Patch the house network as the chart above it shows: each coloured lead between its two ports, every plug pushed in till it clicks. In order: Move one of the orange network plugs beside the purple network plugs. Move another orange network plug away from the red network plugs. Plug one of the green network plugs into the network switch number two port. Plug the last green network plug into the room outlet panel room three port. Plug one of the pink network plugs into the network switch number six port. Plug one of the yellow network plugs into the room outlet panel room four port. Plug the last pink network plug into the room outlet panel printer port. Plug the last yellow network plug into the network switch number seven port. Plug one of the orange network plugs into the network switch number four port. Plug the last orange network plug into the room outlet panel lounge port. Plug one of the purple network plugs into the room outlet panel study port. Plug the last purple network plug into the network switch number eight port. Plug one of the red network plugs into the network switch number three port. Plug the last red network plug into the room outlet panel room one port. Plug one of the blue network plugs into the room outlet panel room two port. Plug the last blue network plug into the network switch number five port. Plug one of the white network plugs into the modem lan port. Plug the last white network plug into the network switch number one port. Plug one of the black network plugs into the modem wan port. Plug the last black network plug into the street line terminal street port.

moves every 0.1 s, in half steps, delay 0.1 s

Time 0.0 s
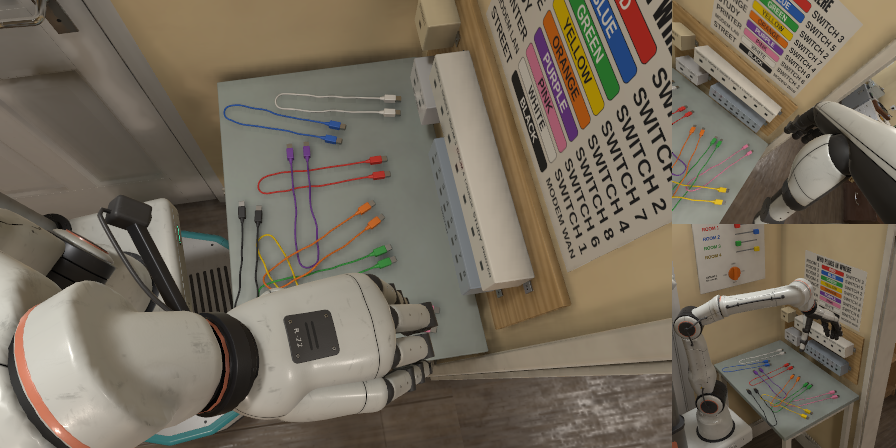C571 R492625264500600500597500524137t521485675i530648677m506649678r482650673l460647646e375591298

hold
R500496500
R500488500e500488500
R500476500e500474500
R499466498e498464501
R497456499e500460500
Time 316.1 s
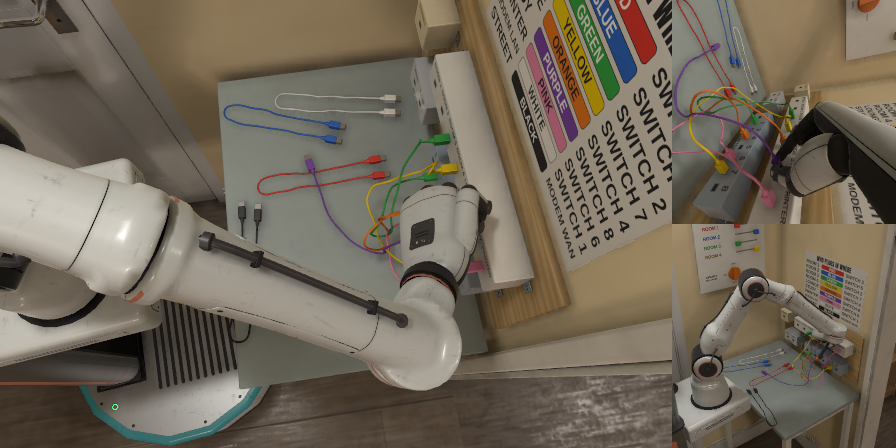C571 R543667305563575520480491598000t524552676i525582678m509564589r486561580l469560572e432559281

hold
R503500501t500525491i502474490
R497498499t500517494i501482493
R497498499t500506498i500494498
Rt501500500i501500500
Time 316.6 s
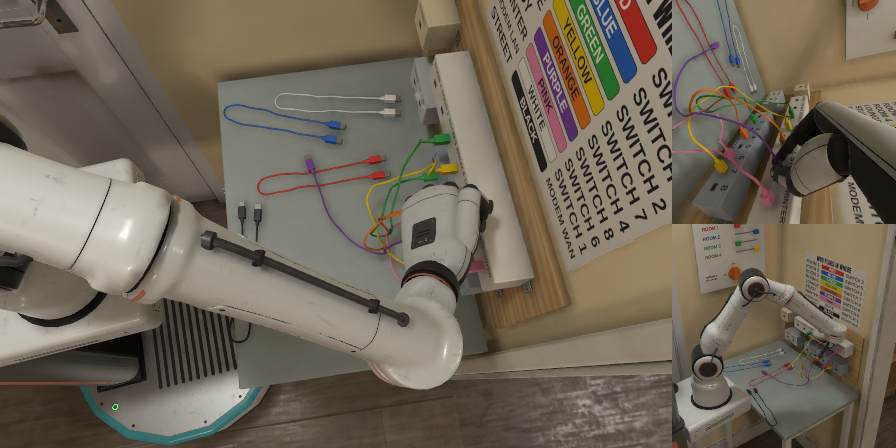C571 R543667305563575519481491598000t523552676i524582678m509564589r486561580l469560572e431559281

Rt501500500i501500500
R498496501
R496490497
R489482497
R467472490
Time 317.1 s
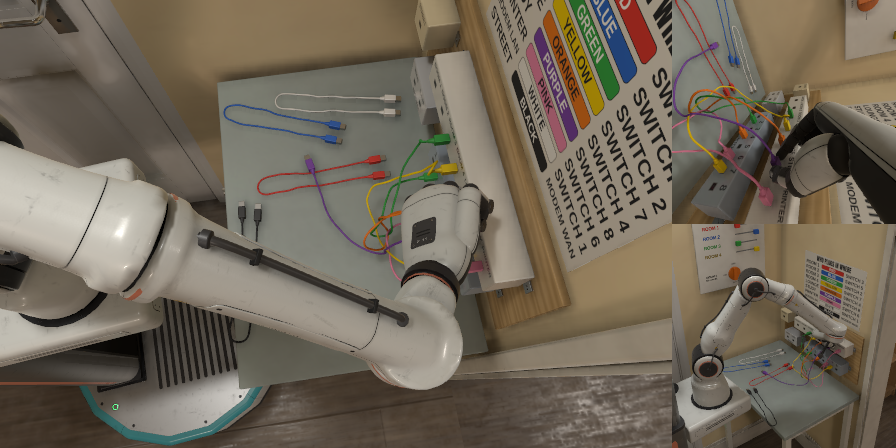C571 R543666304563575519481491598003t524550676i525584678m509564589r486561580l469560572e431559281

R444468489
R419464498503502505500t499499500i499500500m500499506r500497504l501497503
R401464515507502512500t498498500i498501500m500499508r501496505l500497505
R397462537509504520500i499502500m500499505r501497509l500497508
R400466559514508529500t498496500i498504500m500497506r501500506l500499506
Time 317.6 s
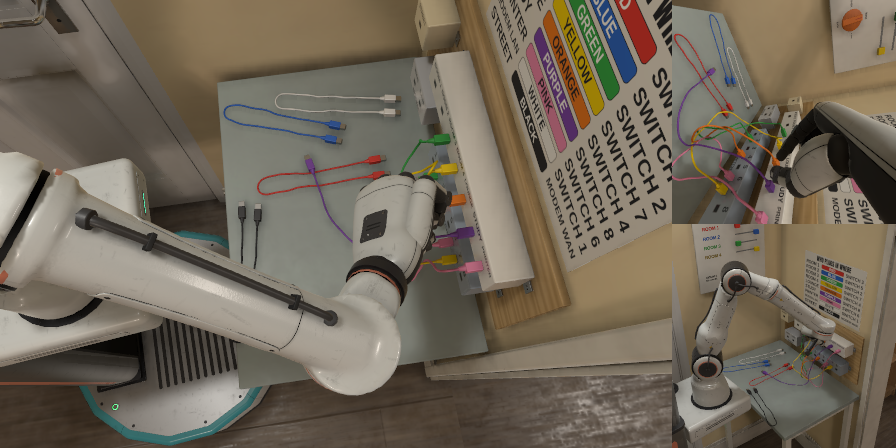C571 R523657305560578521483487598002t523550676i524583678m509563596r486558584l469557576e416551283

R417490573517512536500i498504500m500498506r500500504l501500503
R429520584521516543500r499500503l501500502
R447550586523520547500t500498500m499500503r499500503l501500502
R455572586522522549500m499501503l500500502
R462586577520524549500r500500503l500500502
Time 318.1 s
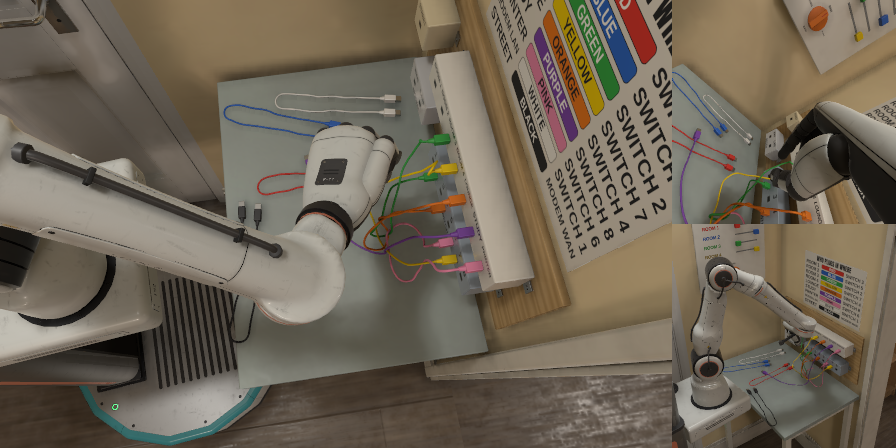C571 R503662327533590528507468595007t521546676i522587678m509561602r486557591l470556582e405547289

R463594570519526547500m500501502l500500502
R459598563517528548500t500500501m500501502
R455598559513532550500l501500501
R454594550511538553500
R453592544510544556500
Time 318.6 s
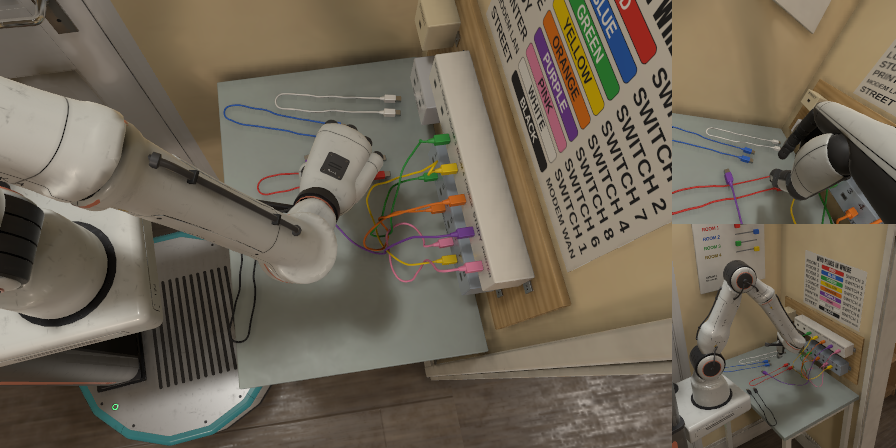C571 R490688346497593538548468582009t521545677i522588678m509562606r486557594l470556585e423553292

R467576532513548552500
R476566522513552552500
R486560517512552548500
R491564516512550543500
R492564518508536527500
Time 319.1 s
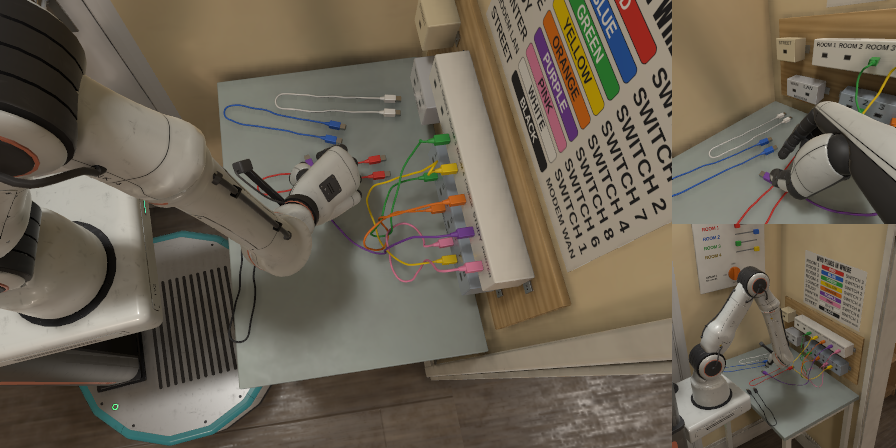C571 R482707355475579556588495547008t521546677i522588678m509562606r486557594l470556585e438563296

R490562519503520514500m499500500
R491546516500510504500
R494526510i501500500
R495512503
R497502499499500498500
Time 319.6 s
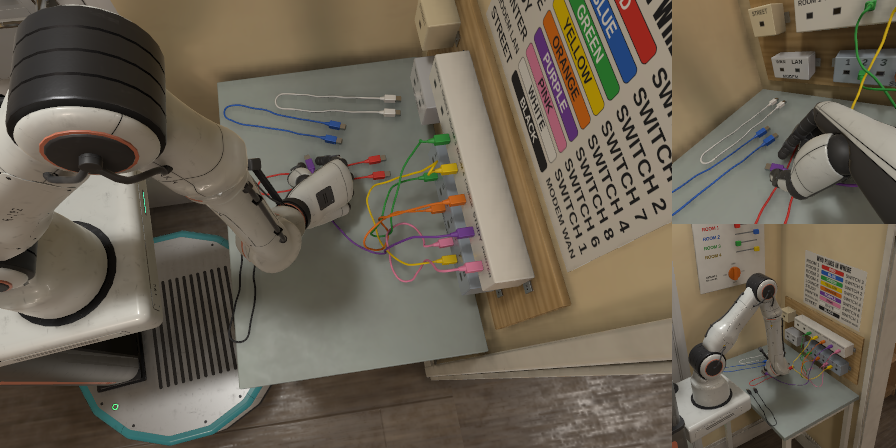C571 R481720359475574562594503535008t521546677i523587678m508562606r486557594l470556585e449573301

hold
hold
R497500506503500501500
R497502511505500502500
R498508508
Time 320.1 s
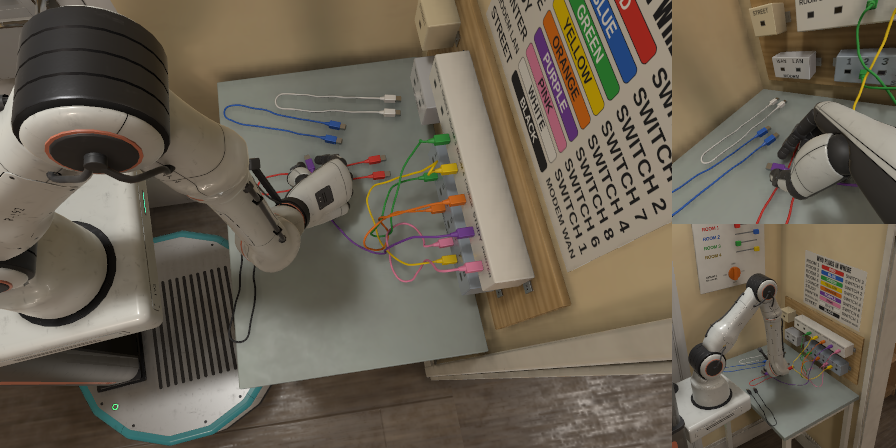C571 R480720360475574563594503535008t521546677i523587678m508562606r486557594l470556585e449573302

R499512503
R499514498
R499512498
R499510498
R497506499
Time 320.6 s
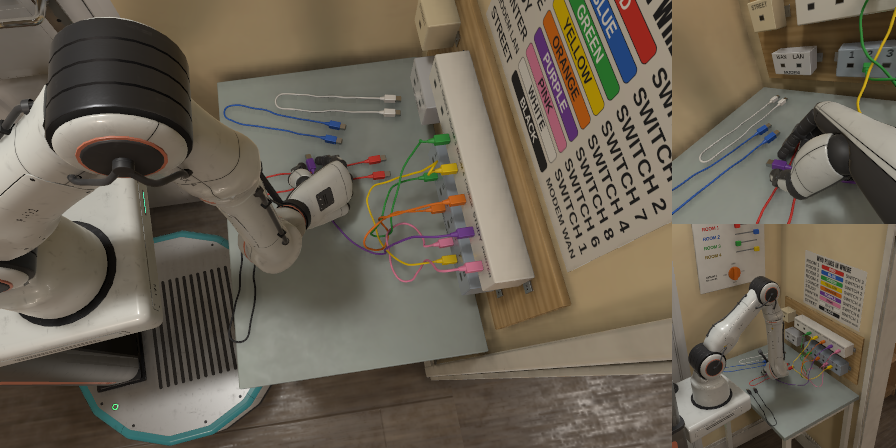C571 R481724361474573563594503535008t521546677i523587678m508562606r486557594l470556585e453578303

hold
Rm499500500
hold
hold
Rt499499499
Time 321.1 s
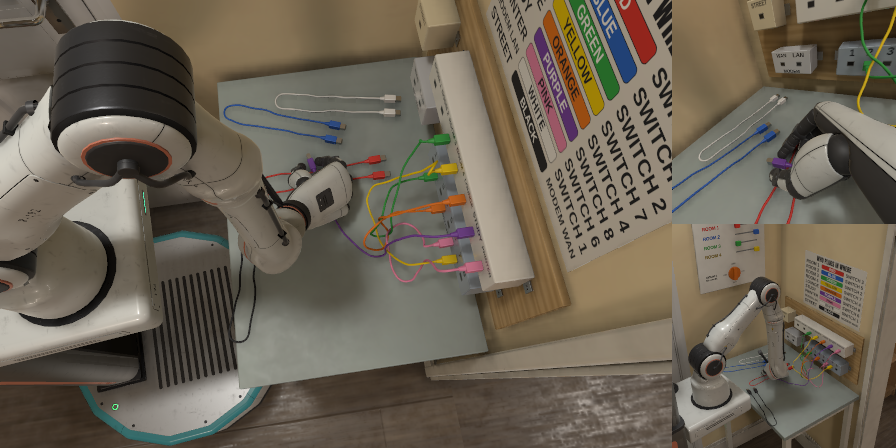C571 R481724361474573563594503535008t522546677i523587678m507562606r486557594l470556585e453578303

Rt499502499i501500500
Rt499505500i501496500
R499500498t499504500
Rt499504500i499496500
Rt499505500i499496500m501500500
R500500500i500496500
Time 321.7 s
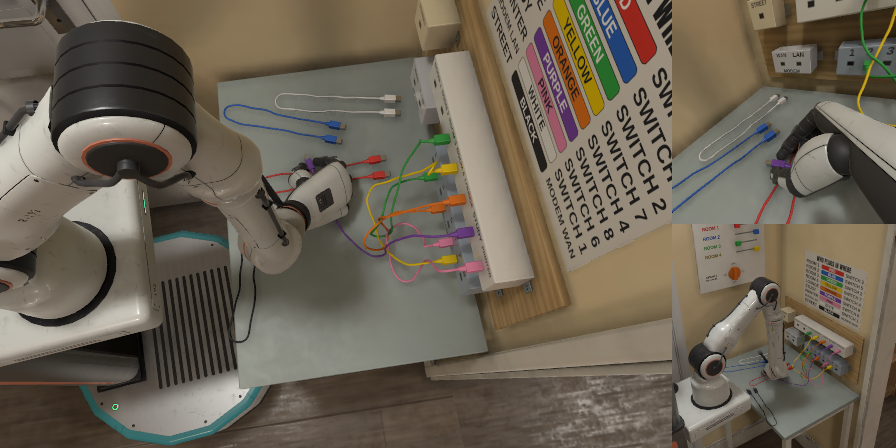C571 R480724361474573563594503535002t523550677i524583678m507562606r486557594l470556585e453578303

Rt499505500i500498500
Rt499504499i500497499m500500499l500500499
Rt499507497i500493497m501500496r500500496l500500497
Rt499509497i500491497m501499495l501500496
Rt499509497m501500495r500500496l501501496
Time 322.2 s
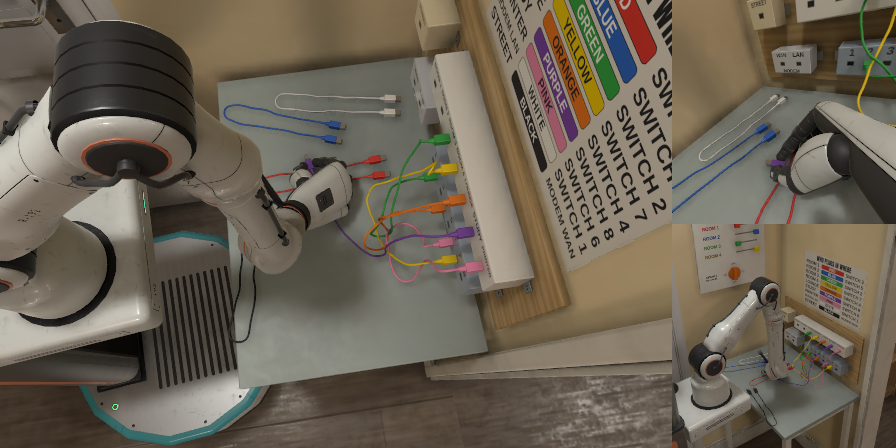C571 R480724361474573563594503535000t523551677i523581678m509562603r486557592l470556583e453578303

Rt499510497i501492498m500500495r500500496l501501496
R499502498m500500496r500500496
Rm500500496r500501496l500501497
Rm500500496r500501496l500501497
hold
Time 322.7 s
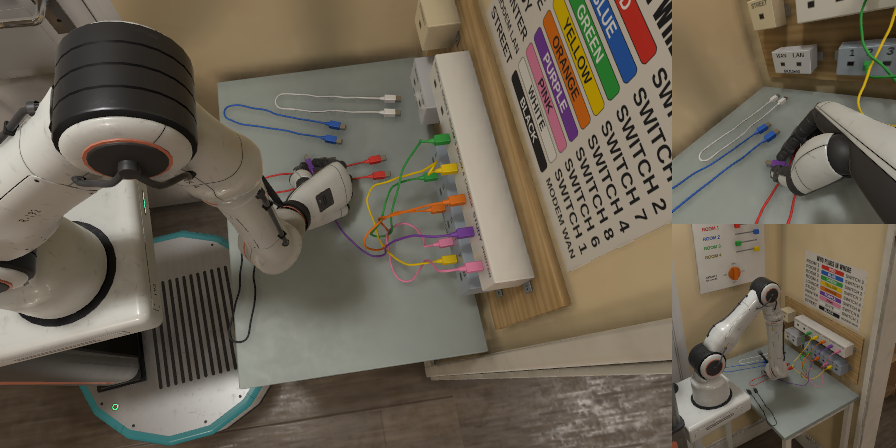C571 R480724361474573563594503535000t523551677i523580678m509563597r486558586l470557577e453578303

Rm500500496r499501496l500501497
Rt499510497i501491497m500500496l500501497
R500498500t500513496i502489496m500500496r500501497
R499492498t500514496i502488496m500501497r500502498l500501498
R499478494t500513496i502489496
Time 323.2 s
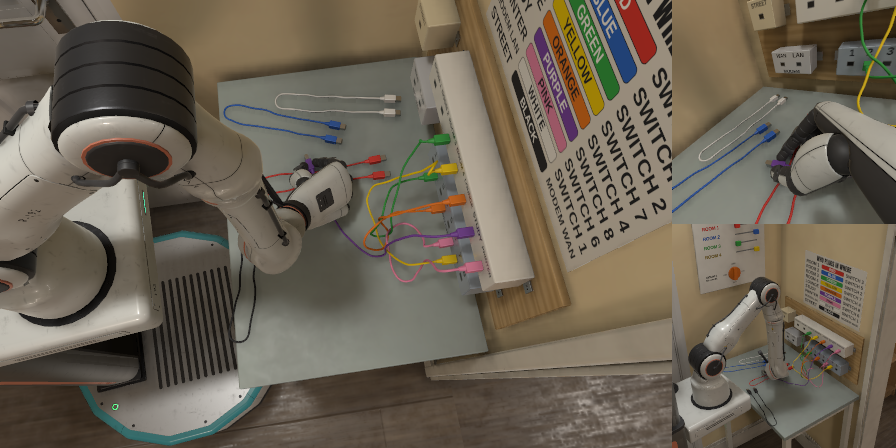C571 R481724361474573563594503535000t522551677i523580678m509563591r486559581l469559573e453578303

R502462487t500509498i501493498m500501498r499502499
R506452465500504500500t500506498i501495498m500500499l501500501
R511448437500510500500t500507498i501494498m500500501r500500501l501499501
R511454407500518500500t500509497i501492497
R511466387498524501500t500510497i501490497m500500501r500501500
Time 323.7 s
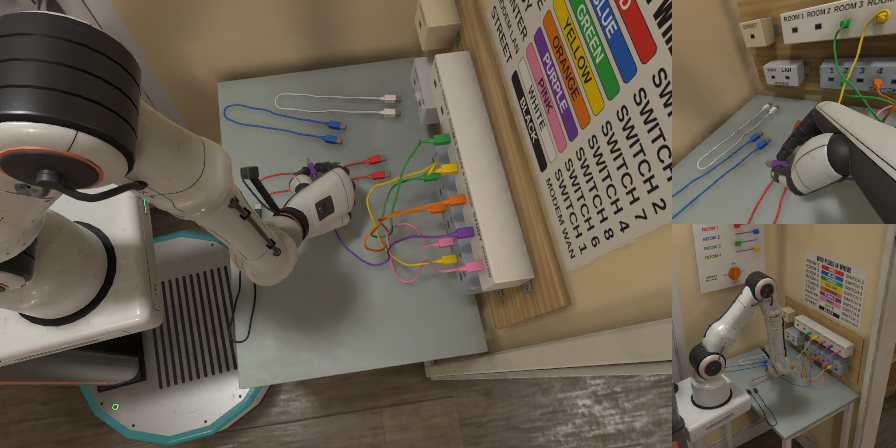C571 R483713351479573565596502529000t522552677i523581678m509564590r486560580l469559573e446569297

R509476379498530501500t501511497i501489497m500500499
R510480376496532502500t501512496i502488496r499501499l500501499
R512484375496534505500i502487496
R518486379495534507500r500500499
R526486377492536507500
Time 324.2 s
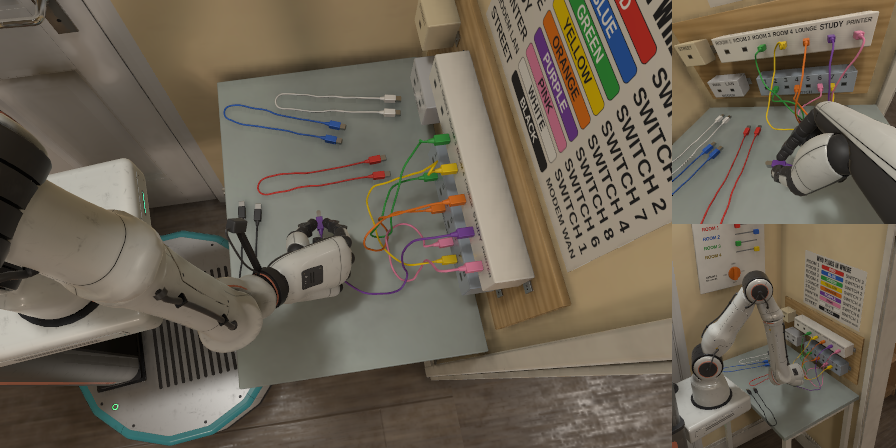C571 R487707318497575567600504499000t521552676i523581678m509564589r485561580l469560572e434561279

R534486379490538507500
R546482391488540504500
R560472401487544500500
R566464425486546496500
R565462451486544492500
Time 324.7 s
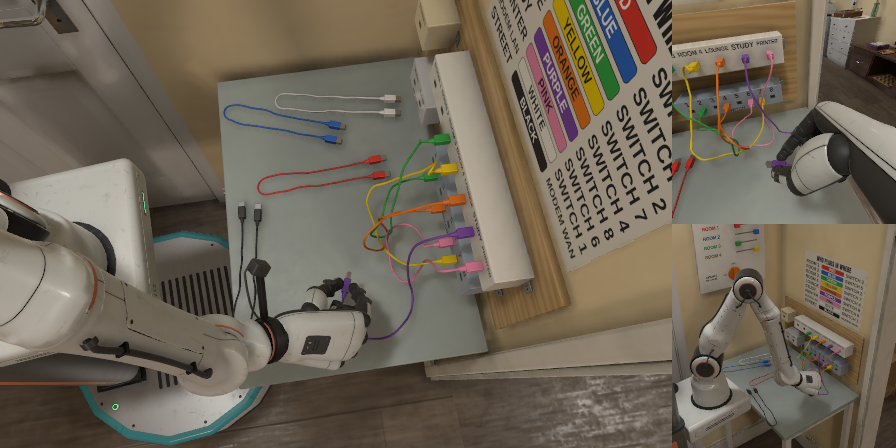C571 R500701287519579558592506462000t521552676i523581678m509564589r486561580l469560572e424556274

R552466474486542492500
R538474486490540494500
R531482486496542502500
R527490479505546513500
R527496474516548521500
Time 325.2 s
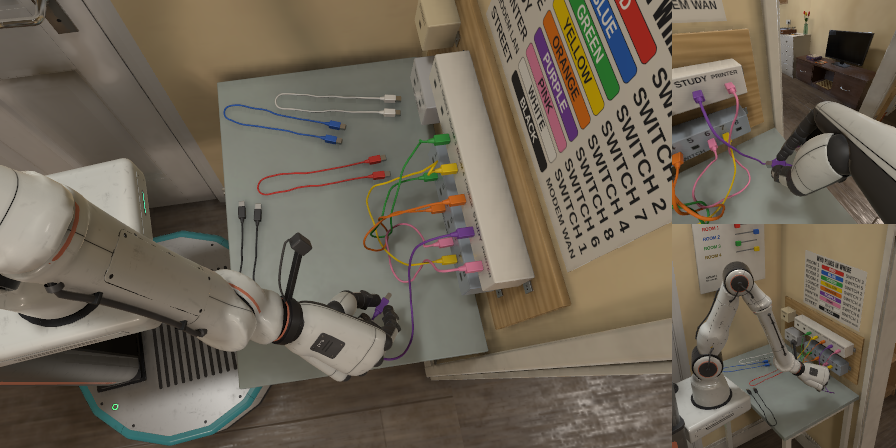C571 R513694279540582541571501430000t521552676i523581678m509564589r486561580l469560572e418552283

R532498471529548528500
R533498468539546534500
R530492468545542537500
R518492470549538535500
R503502476551536536500
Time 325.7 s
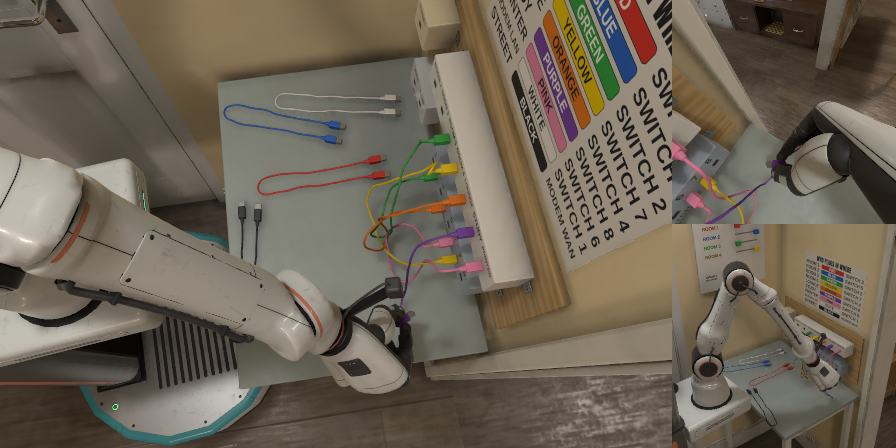C571 R521693273536577553530544415000t521552676i523581678m509564589r486561580l469560572e419552284

R491512500556532536500
R486520528563526532500
R487528552569522522500
R498532567571520509500
R513530566572524499500
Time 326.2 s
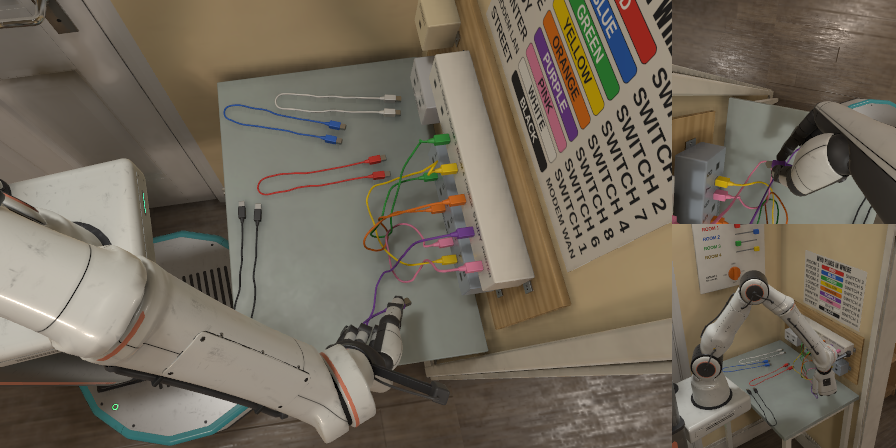C571 R519696280536547580493587452000t521552676i523581678m509564589r486561580l469560572e429559274

R537524551568528488500t502512497
R556518529554528482500
R563516511534522486500
R555512504517514493500
R539510504t501513496
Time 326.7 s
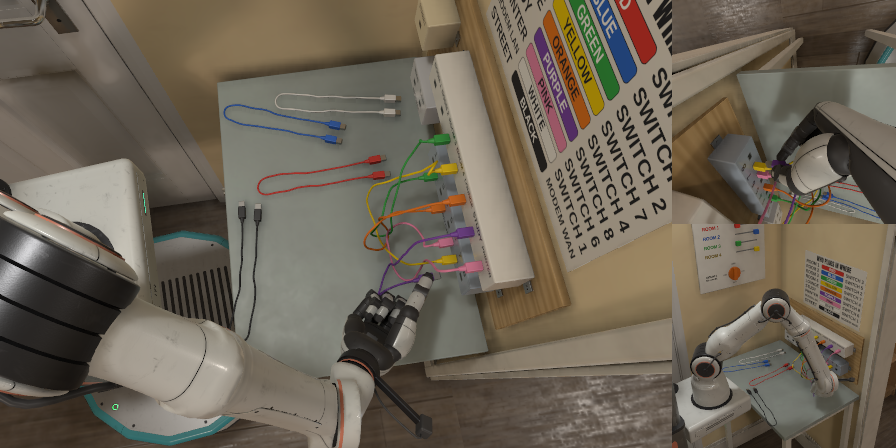C571 R535699291557501582498600501000t522552677i523581678m509564589r486561580l469560572e447577263

R518506504
R506502503t501511497i502489497
Rt501510497i502490497
Rt501506498i501493498
Rm500500501r500500501l501499501
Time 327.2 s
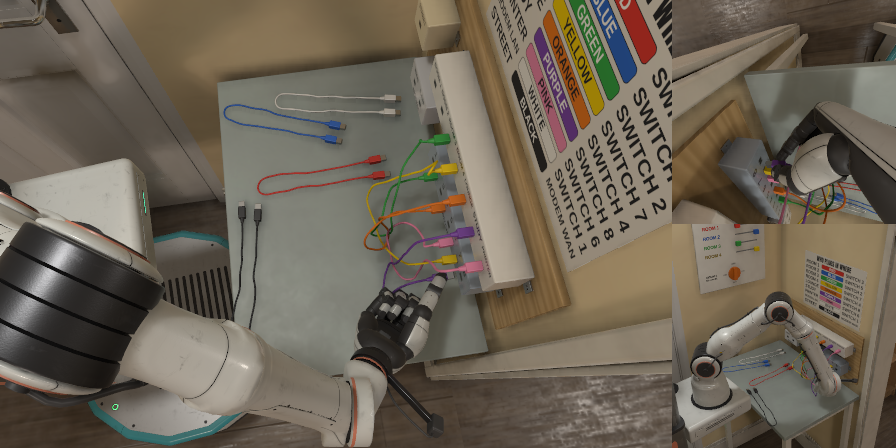C571 R538700291557500582498600501000t521552677i523582679m509564589r486561580l469560572e448579264

R499498498m500500502l501499502
R501496497497502506500m500499503r500499502
R504496495494502510500
R505494497494502510500
R505496497496500509500
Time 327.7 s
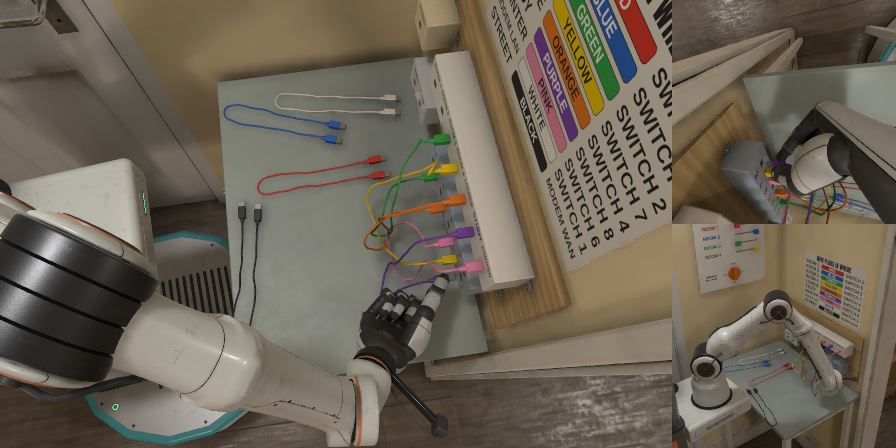C571 R538700290558505581493600498000t522552676i523581679m509563592r486560582l469559574e447577265

hold
hold
hold
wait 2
R500498500500502500500l501499501
R502496499
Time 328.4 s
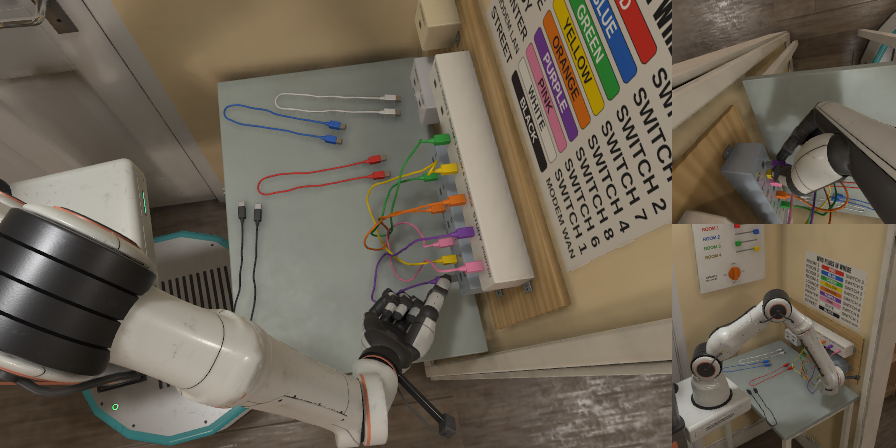C571 R539700290558508581490599497000t522552676i523581679m509563592r486560582l469559574e447577265

R504496500499502498500
R505498502
R506498503
R507498501
hold
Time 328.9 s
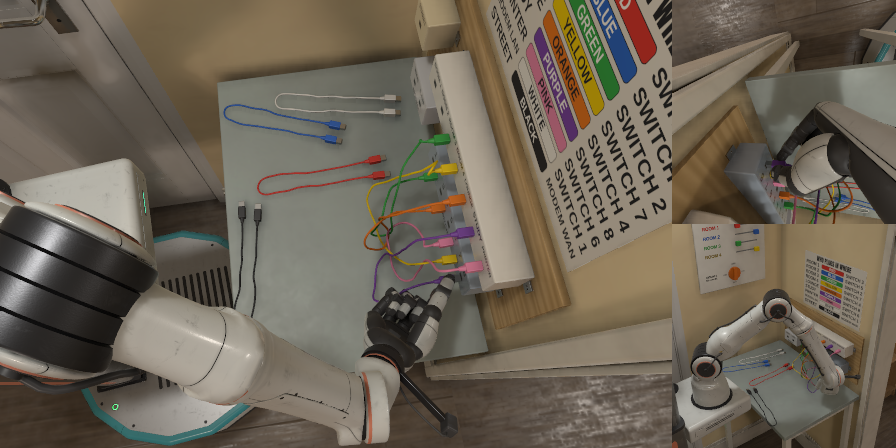C571 R541700290559508580491600497000t521552676i523581679m509563592r486560582l469558575e447577266

R503498501t501508498i501492497l500501500
Rt502509498i501490497m500501499r500501499l500501499
Rt502510498i502489497m500501498r499501498l500501498
Rt502512497i502488496
Rt503513496i502487495m500500498
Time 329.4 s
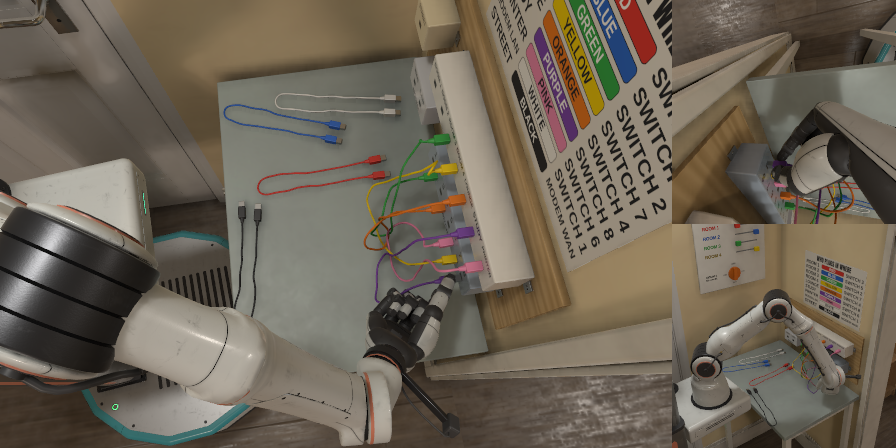C571 R541700290559508580491599497000t520552677i523581679m510564591r486561581l469559574e448577266

Ri502486495r500501499
hold
R504498503t503513496
R505498502r500500499
hold
